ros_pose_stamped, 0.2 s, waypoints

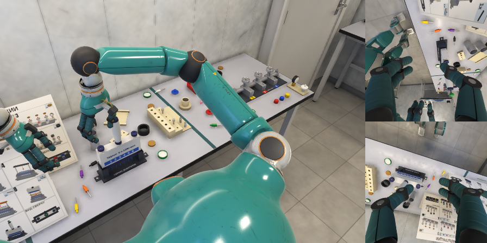R 428 34 348, 1 0 -100, -26 97 0, 51, tips 0 -34 145, 12 34 147, -12 34 146. L 478 181 292, -14 -40 -90, 94 -34 1, 56, tips 0 38 146, 12 -36 147, -12 -36 147. Base. Camera -152 251 924, 54 -51 -67, -66 -75 4
right_pose: {position: {x: 0.4285, y: 0.0340, z: 0.3476}, orientation: {x: -0.130, y: 0.992, z: 0.001, w: 0.004}}
right_gripper: {position: 0.0512}
right_thumb: {thumb_x: 0.0000, thumb_y: -0.0345, thumb_z: 0.1451}
right_index: {index_x: 0.0115, index_y: 0.0339, index_z: 0.1468}
right_middle: {middle_x: -0.0115, middle_y: 0.0337, middle_z: 0.1461}
left_pose: {position: {x: 0.4782, y: 0.1809, z: 0.2923}, orientation: {x: 0.799, y: 0.560, z: -0.177, w: 0.128}}
left_gripper: {position: 0.0559}
left_thumb: {thumb_x: 0.0000, thumb_y: 0.0375, thumb_z: 0.1458}
left_index: {index_x: 0.0115, index_y: -0.0355, index_z: 0.1467}
left_middle: {middle_x: -0.0115, middle_y: -0.0355, middle_z: 0.1467}
base: {forward: 0.0000, left: 0.0000, turn_left: 0.000}

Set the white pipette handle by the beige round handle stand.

right_pose: {position: {x: 0.4287, y: 0.0331, z: 0.3475}, orientation: {x: -0.130, y: 0.992, z: 0.002, w: 0.004}}
right_gripper: {position: 0.0516}
right_thumb: {thumb_x: 0.0000, thumb_y: -0.0347, thumb_z: 0.1451}
right_index: {index_x: 0.0115, index_y: 0.0343, index_z: 0.1461}
right_middle: {middle_x: -0.0115, middle_y: 0.0340, middle_z: 0.1461}
left_pose: {position: {x: 0.4787, y: 0.1801, z: 0.2922}, orientation: {x: 0.799, y: 0.560, z: -0.177, w: 0.128}}
left_gripper: {position: 0.0562}
left_thumb: {thumb_x: 0.0000, thumb_y: 0.0382, thumb_z: 0.1461}
left_index: {index_x: 0.0115, index_y: -0.0356, index_z: 0.1469}
left_middle: {middle_x: -0.0115, middle_y: -0.0356, middle_z: 0.1469}
base: {forward: 0.0128, left: -0.0280, turn_left: 0.035}
